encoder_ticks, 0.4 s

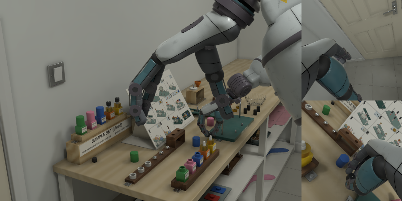R joints 80 106 -73 122 56 -37 51, 526 -595 56, 2 -1 -100, 98 -21 2, 11, tips 22 41 153, 34 73 154, 9 74 154. L joints 117 55 -35 99 70 -112 29, 699 397 518, 0 0 -100, -100 0 0, 119, tips 21 14 152, 30 -130 154, 6 -130 154. Torso joints 397. Base. Camera 731 994 733, 4 -95 -31, -100 -3 -3
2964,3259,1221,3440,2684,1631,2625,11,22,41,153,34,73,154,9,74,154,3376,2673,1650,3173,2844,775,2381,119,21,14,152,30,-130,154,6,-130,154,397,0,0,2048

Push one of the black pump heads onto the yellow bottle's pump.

2953,3259,1335,3494,2875,1605,2383,0,22,55,149,33,66,152,9,68,152,3377,2672,1650,3173,2844,775,2381,119,21,14,152,30,-130,154,6,-130,154,397,0,0,2048
